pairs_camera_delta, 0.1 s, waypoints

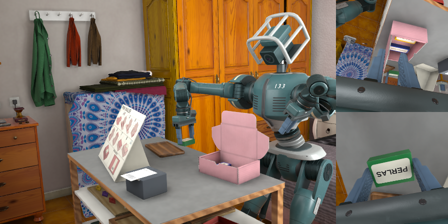R 85 131 1585, 10 99 12, -74 15 -65, 67. L 438 66 1269, -33 75 57, -77 14 -62, 24. Base. Camera 503, -5 -99 -16

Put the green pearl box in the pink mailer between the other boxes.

R: position x=+36 y=+6 z=-52 rotation rx=-0.6 ry=-3.0 rz=-0.2 grip=-2 | L: position x=+0 y=+0 z=+0 rotation rx=-0.3 ry=+0.4 rz=-0.2 | base forward=+0 left=+0 turn_left=+0.0
